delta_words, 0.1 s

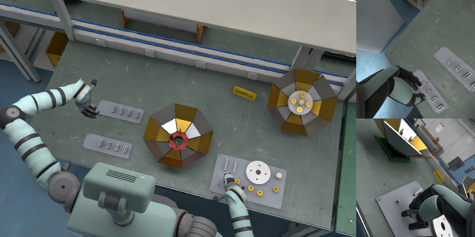R 192 1668 426, 0 100 0, 0 0 100, 4, tips 13 31 104, 17 45 105, 3 51 105. L -383 1501 698, 57 80 -17, 81 -59 -7, 16, tips 13 -25 105, 20 -54 105, 6 -54 106. Base. Camera 1718, -1 91 41, 100 1 0

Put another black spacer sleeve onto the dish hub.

R right 0 close 4t500505499i500498500m500497499 L right 0 open 1t500500500i500501500m500500500 B500500500
